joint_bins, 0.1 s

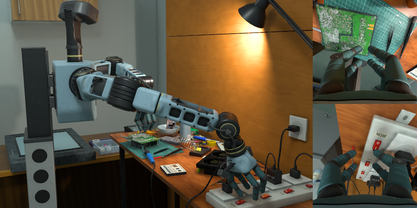R joints 104 80 -126 60 113 -52 -137, 487 -641 77, 38 -1 -93, -32 94 -14, 37, tips 19 -27 131, 19 27 131, -19 27 131, -19 -26 131. L joints 98 42 -106 121 -90 78 19, 383 113 105, 0 0 -100, 52 -85 0, 12, tips 19 14 131, 19 -14 131, -19 -14 131, -19 14 131. Torso joints 631. Base. Camera -85 -1503 517, 30 94 -17, 95 -31 -1

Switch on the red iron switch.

124 126 128 125 132 130 126 86 128 128 128 128 128 128 128 128 128 128 128 128 128 128 128 128 128 128 128 27 128 128 128 128 128 128 128 128 128 128 128 128 128 128 128 128
